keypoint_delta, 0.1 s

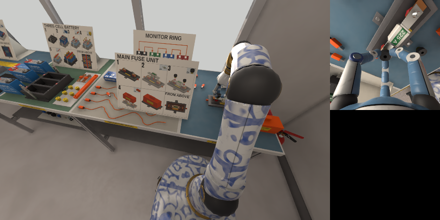R 318 475 483, 1 100 -1, -12 -1 -99, 21, tips 0 -18 146, 18 9 146, -15 10 147. Base. Camera 541, 0 79 61, 100 0 0

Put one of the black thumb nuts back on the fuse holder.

R500501500498499485502500515t500509497i491494496m508491495 B500500500
